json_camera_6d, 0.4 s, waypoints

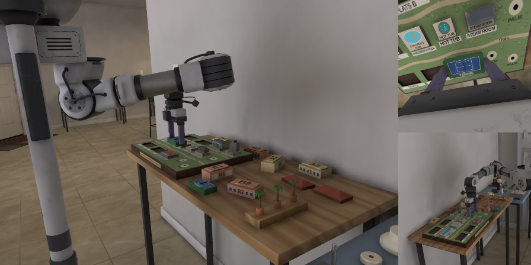R -88 24 1144, 5 98 22, 48 17 -86, 83. Base. Camera 1178, -5 -98 -21
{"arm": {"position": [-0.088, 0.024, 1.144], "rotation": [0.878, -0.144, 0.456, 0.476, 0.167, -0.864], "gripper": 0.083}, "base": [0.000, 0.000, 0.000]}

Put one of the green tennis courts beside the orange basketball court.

{"arm": {"position": [-0.153, 0.020, 1.207], "rotation": [0.862, -0.149, 0.484, 0.504, 0.167, -0.847], "gripper": 0.074}, "base": [0.000, 0.000, 0.000]}
